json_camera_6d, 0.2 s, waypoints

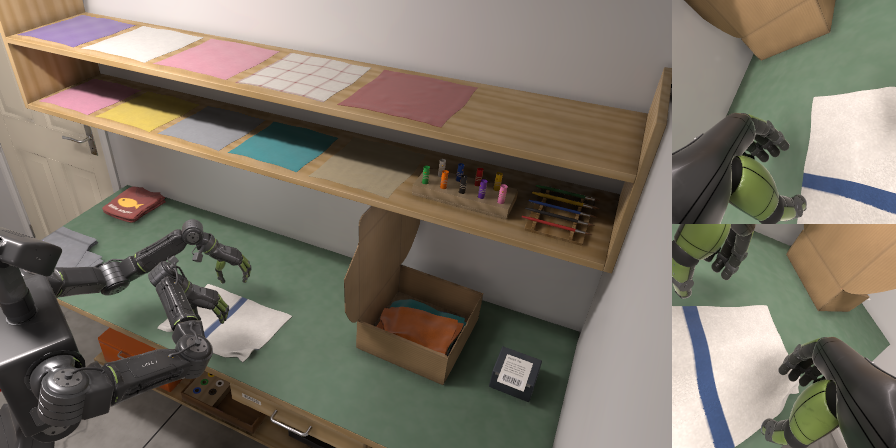R -392 287 1779, 2 82 57, 98 -12 14, 55, tips 15 12 124, 21 82 125, 4 82 125, -13 82 122, -28 85 110. L -343 185 1917, 2 82 57, -99 9 -8, 56, tips 15 -12 124, 21 -82 126, 4 -83 126, -13 -83 121, -28 -85 109. Base. Camera 1384, 0 -82 -58
{"right": {"position": [-0.392, 0.287, 1.779], "rotation": [-0.180, -0.558, 0.810, 0.984, -0.118, 0.136], "gripper": 0.055, "thumb": [0.015, 0.012, 0.124], "index": [0.021, 0.082, 0.125], "middle": [0.004, 0.082, 0.125], "ring": [-0.013, 0.082, 0.122], "little": [-0.028, 0.085, 0.110]}, "left": {"position": [-0.343, 0.185, 1.917], "rotation": [0.116, 0.566, -0.816, -0.993, 0.085, -0.082], "gripper": 0.056, "thumb": [0.015, -0.012, 0.124], "index": [0.021, -0.082, 0.126], "middle": [0.004, -0.083, 0.126], "ring": [-0.013, -0.083, 0.121], "little": [-0.028, -0.085, 0.109]}, "base": [0.000, 0.000, 0.000]}

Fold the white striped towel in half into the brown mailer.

{"right": {"position": [-0.392, 0.287, 1.779], "rotation": [-0.179, -0.558, 0.810, 0.984, -0.118, 0.137], "gripper": 0.055, "thumb": [0.015, 0.012, 0.124], "index": [0.021, 0.082, 0.125], "middle": [0.004, 0.082, 0.125], "ring": [-0.013, 0.083, 0.122], "little": [-0.028, 0.085, 0.110]}, "left": {"position": [-0.343, 0.185, 1.917], "rotation": [0.116, 0.567, -0.816, -0.993, 0.085, -0.082], "gripper": 0.056, "thumb": [0.015, -0.012, 0.124], "index": [0.021, -0.083, 0.126], "middle": [0.004, -0.083, 0.126], "ring": [-0.013, -0.083, 0.121], "little": [-0.028, -0.085, 0.109]}, "base": [-0.016, 0.051, -0.079]}
